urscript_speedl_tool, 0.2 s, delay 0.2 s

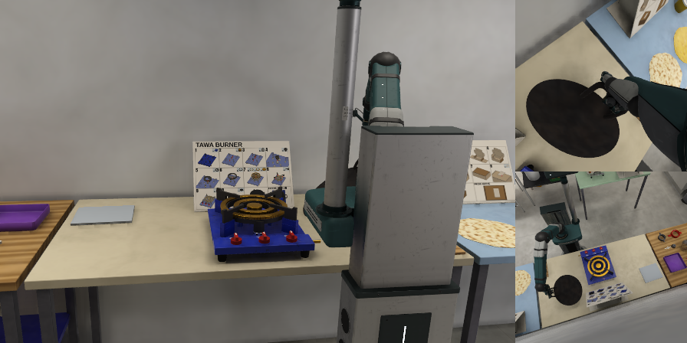R 418 413 1766, -59 80 -13, 78 60 18, 0, tips 54 100 78, 22 52 77, 5 53 69. Base. Camera 1464, 1 26 97, 100 -3 0

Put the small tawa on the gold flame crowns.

speedl(in_tool([-0.003, -0.161, 0.014, 0.00, 0.00, 0.00]), a=5)
rq_move(255)
set_thumb([0.000, 0.000, 0.000])
set_index([0.000, -0.003, -0.014])
set_middle([0.000, 0.001, -0.012])
set_base([0.000, 0.000, 0.00])
